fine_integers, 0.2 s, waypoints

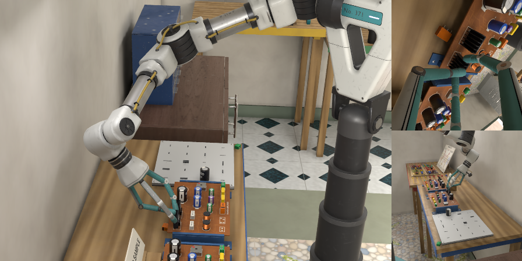R 492 -232 62, -43 44 -79, -53 59 61, 26, tips 0 13 190, 22 7 202, -20 8 203. Base. Camera 1398 826 1033, -61 -65 -45, -74 67 2
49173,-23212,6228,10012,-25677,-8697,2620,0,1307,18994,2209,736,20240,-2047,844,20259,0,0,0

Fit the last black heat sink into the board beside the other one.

48889,-23126,5163,9997,-25664,-8628,1203,0,-226,19782,236,422,19742,-276,561,19807,-18,14,1
